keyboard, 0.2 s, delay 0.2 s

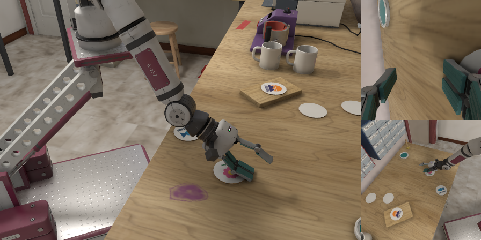R 189 588 626, 80 54 -26, -51 84 17, 66. Camera 630, -1 58 82, 100 2 0

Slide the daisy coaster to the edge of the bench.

> a19 w7
